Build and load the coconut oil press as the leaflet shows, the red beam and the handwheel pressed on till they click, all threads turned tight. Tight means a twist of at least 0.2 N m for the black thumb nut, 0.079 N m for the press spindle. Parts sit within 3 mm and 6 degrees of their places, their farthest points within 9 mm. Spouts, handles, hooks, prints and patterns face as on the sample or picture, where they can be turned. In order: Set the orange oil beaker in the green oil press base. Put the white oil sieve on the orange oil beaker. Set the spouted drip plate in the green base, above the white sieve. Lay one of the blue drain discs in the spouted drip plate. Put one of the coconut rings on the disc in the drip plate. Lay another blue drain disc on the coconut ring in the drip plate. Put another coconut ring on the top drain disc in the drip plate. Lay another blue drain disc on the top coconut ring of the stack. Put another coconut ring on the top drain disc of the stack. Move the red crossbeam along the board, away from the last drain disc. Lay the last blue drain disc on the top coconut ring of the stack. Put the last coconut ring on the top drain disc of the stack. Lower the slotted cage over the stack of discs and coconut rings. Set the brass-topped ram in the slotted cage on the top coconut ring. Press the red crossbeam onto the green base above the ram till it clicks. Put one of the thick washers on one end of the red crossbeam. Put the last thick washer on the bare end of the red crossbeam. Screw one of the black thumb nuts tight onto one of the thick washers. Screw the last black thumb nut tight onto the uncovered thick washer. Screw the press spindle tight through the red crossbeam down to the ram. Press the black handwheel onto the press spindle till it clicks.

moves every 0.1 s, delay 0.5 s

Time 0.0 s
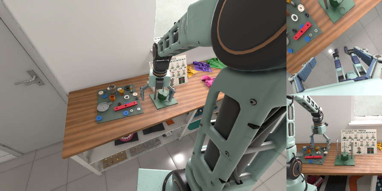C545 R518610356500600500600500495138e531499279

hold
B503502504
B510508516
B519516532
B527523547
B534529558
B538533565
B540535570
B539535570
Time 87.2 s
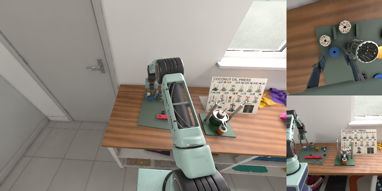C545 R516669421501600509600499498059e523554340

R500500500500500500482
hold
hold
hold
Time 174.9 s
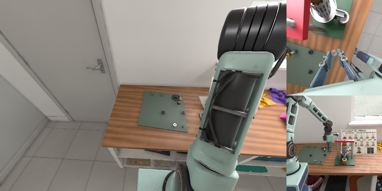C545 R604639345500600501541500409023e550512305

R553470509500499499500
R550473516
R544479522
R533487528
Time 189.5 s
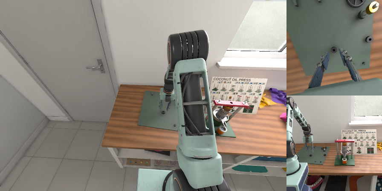C545 R541663382501600500600499496042e528527324

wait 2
R500505500
R500512500
R500517501
R500519501
R500516500501500500500
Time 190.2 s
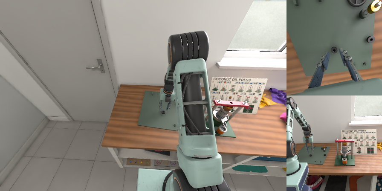C545 R541663382500600500600500496042e529528324

R501511500
hold
hold
hold
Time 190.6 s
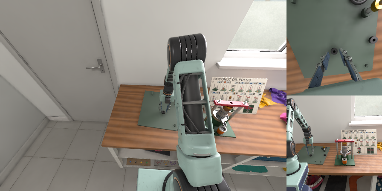C545 R541668383500600500600500496042e529532328

R499500500500500500477
hold
R500500500
hold
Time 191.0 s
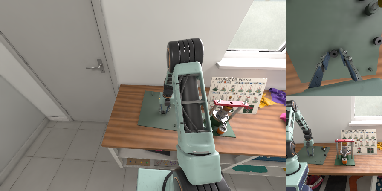C545 R541672383500600501600500496042e529533329

hold
hold
hold
hold
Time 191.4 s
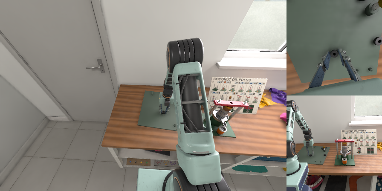C545 R541672383500600501600500496028e529533329

R500493500
R500485500
R501473500
R502463499500499500500
R506452498499495500500
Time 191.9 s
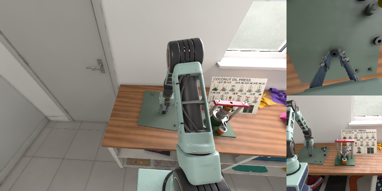C545 R541672383500600501600500496027e529533329

R512445498499491500500
R520444497500487500500
R527445495500484500500
R534450493499482500500
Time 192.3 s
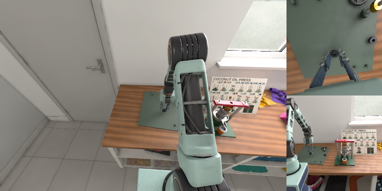C545 R541661382500600501600500497027e529526323

R539456493499482500500
R545462492499482499500
R549466491500483499500
R552471490500483500500
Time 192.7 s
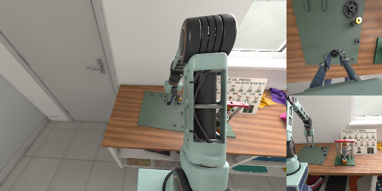C545 R549637381500600501599499515027e534515311

R554475490500482500500
R556479490499482499500
R557482489499482499500e518503500
R557486489500482500500
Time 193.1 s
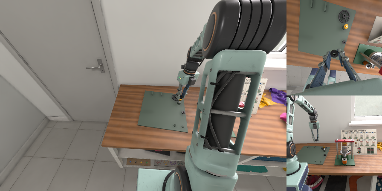C545 R568620377501600501591499541027e543509302

R559489489500482500500
R560492489500482499500
R559494489500482499500
R560496488501482499500
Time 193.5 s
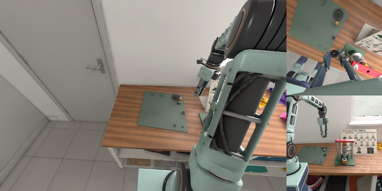C545 R592610372501600500577500563027e551510300

R559499488501483500500
R559501489500485500500
R555504490500487499500
R547506491500491499500
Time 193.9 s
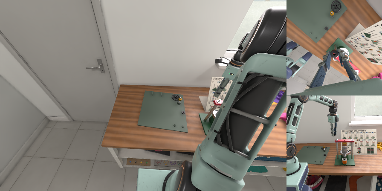C545 R618606367500600500557500582027e563514302

R537507493501495499500
R524507496
R513506498
R505503499
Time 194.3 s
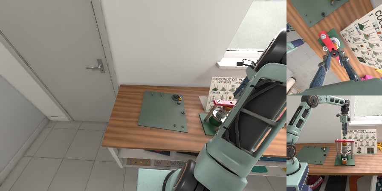C545 R643607362500600500537500593027e579524304

hold
hold
hold
hold
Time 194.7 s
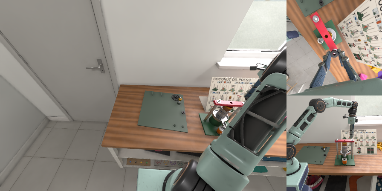C545 R655609360500600501533499594027e586530304

hold
hold
R500504501499500500500
R500507501
R500510500499500499500
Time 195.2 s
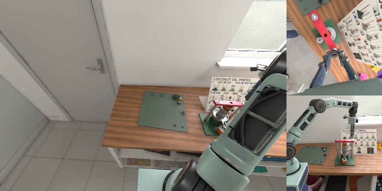C545 R655610360501600501533499594027e587530304

R500509499
R500508500
R500507501
R500505500
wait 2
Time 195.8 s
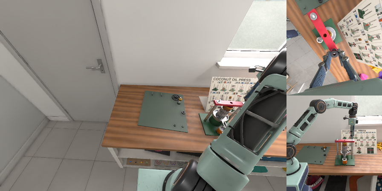C545 R655613360501600499533500594027e586531305

R501500500500524500500
R501500500500549500500
R501500500500559500500
R501500500500560499500
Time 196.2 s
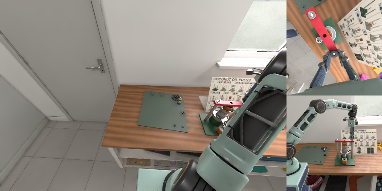C545 R655615360501600499533500594027e587531306

R501500500500559499500e491503511
R501500500500560499500
R501500500500559499500
R501500500500559499500
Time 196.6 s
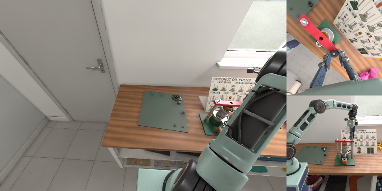C545 R655615360501600499572500570027e585532308

R501501500500559498500
R500501500500559498500
R500501500500560498500
R500501500499559499500
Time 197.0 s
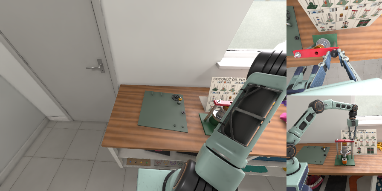C545 R655615360500600499599499488027e583534312

R500501500499558499500
R500500500499559499500e492507511
R500500500499560499500
R500500500499559499500
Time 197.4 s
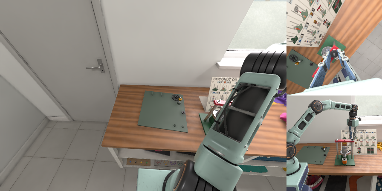C545 R655615360500600500553499415027e580535315

R500500500499559499500
R500500500499560499500
R500500500499560499500
R500500500500559499500
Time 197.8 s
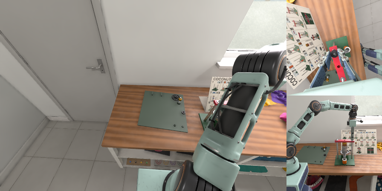C545 R655615360501600500468500405027e577537319

R500500500500559499500e495509510
R500500501500560499500
R501500501500560499500
R501500501500556499500
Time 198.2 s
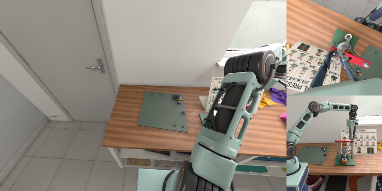C545 R655615360501600499406501465027e575539322

R501500500500535499500
hold
hold
hold
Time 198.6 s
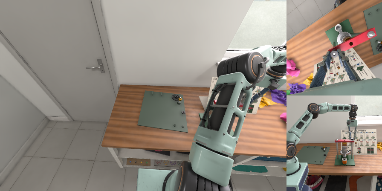C545 R655615360501600499414501551027e574543325

hold
R501500500499476499510
R501499500499451500508
R501499500500441500500e502494495
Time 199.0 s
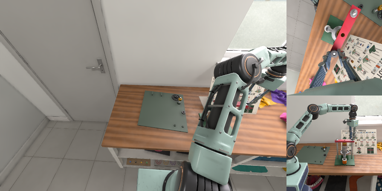C545 R655615360500600499442501582027e574544326

R500499500500442500500
R499500501500442500500
R500500500500442500500
R500500499500441501500
R500500500500441501500
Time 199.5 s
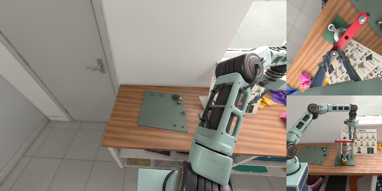C545 R655615360501600499412501548036e575542324

R500500501500441500500
R500499500500442500500
R500499499500441500500e504495494
R501500500500441501500
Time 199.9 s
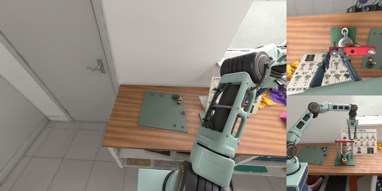C545 R655615360501600499407501464036e576539321

R499500500500442501500
R500500500500442500500
R500499500500442500500
R500500500500442500500
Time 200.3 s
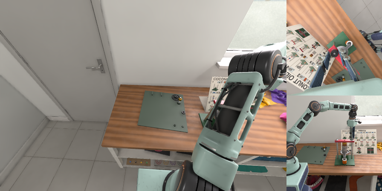C545 R655615360501600499469500405036e578536318

R500500500500441500500
R500500500500442500500
R500499500500442500500
R500499500500441501500e505499495
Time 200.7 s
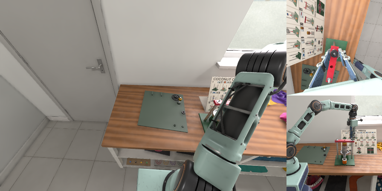C545 R655615360501600499553499415036e581534314

R500500500500441500500
R500501500500441500500
R500500500500442500500
R500500500500451500483
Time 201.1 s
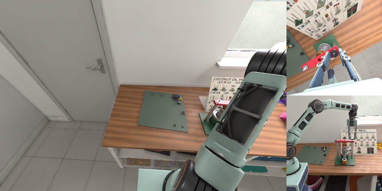C545 R655615360501600500599499486036e583532310

R500500500500491500500
R500500500500534500500
R500500501500556500500
R500500501500559500500
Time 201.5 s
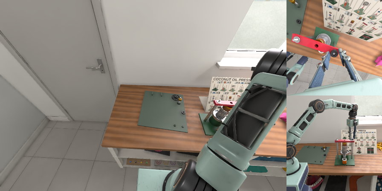C545 R655615360501600500574500567036e586532307

R500500501500559500500
R500500501500560500500
R500500501500559500500
R501500501500560500500
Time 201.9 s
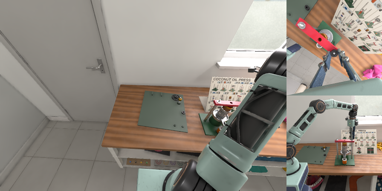C545 R655615360500600500578500563028e585532308

R501500501500560500500e492506511
R501500501500559500500
R501500501500559500500
R501500501499560500500
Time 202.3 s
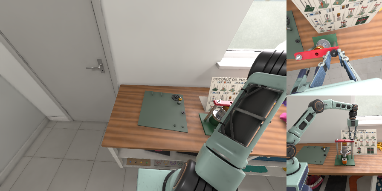C545 R655615360500600500598499480027e582533312

R501500501499559500500
R501500500499560499500
R501500500499559499500
R501500500499560499500
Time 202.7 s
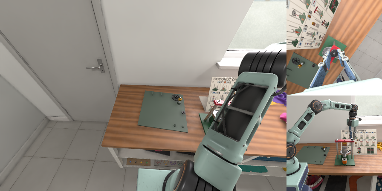C545 R655615360500600500545500411027e580535316

R501500500499560499500
R501500500499560500500
R501500500499560500500e495510510
R501500500499555500500
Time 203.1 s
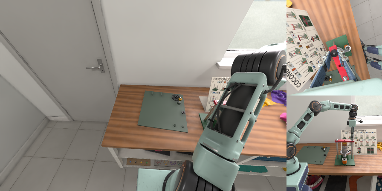C545 R655615360500600500459500409027e578537319

R500500500499535500500
hold
R500500500500502500500
hold
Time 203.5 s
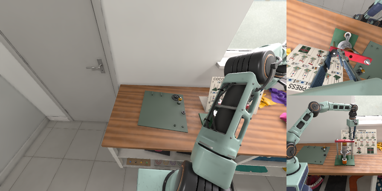C545 R655615360500600500403500474027e575540322

hold
R500500500500475500510
R500500500500450500508
R500500500500441500500
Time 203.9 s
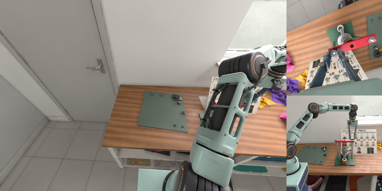C545 R655615360501600499401501516027e575541324

R500499500500441500500
R500499500500440500500e504496494
R500499500500440500500
R500500500500441501500
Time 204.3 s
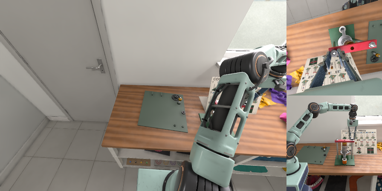C545 R655616360501600499402501480035e576540322

R501500499500440500500
R501500500500441500500
R499500500500441500500
R499500500500440500500
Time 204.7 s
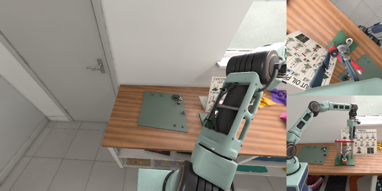C545 R655615360501600500453500412036e577537319

R500499500500440500500
R500500500500440500500
R500500500500441500500e505498495
R500500499499441500500
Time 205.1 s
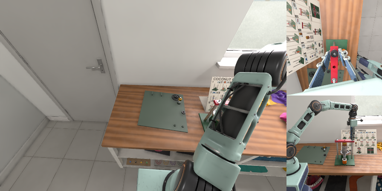C545 R655615360501600500539499408036e580535315

R500500500500441500500
R501500500500441501500
R501500500500440500500
R500500501500441500500
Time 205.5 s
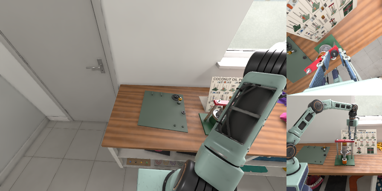C545 R655615360501600500596499473036e582533312

R499499500500441500500
R500500500500441500500
R500500500500448500483
R500500500500490500500
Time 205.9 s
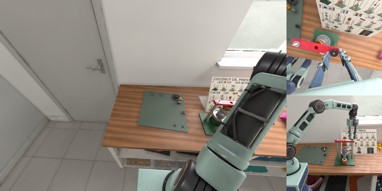C545 R655615360501600500581500558036e585532308

R500500500500535500500
R500500500500556500500
R500500501500560500500
R500500501500559500500e491501511
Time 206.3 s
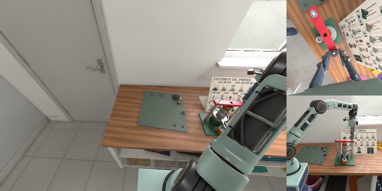C545 R655615360501600500511500599035e588532305

R500500501500559500500
R500500501500559499500
R500500501500559499500
R500501501500559500500
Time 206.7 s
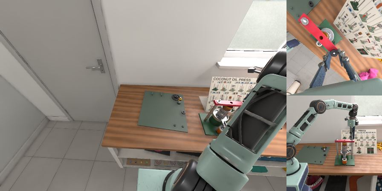C545 R655615360500600499571500571028e586532307

R501501501500559500500
R501501501500560499500
R501501501500560500500
R501501501499559500500
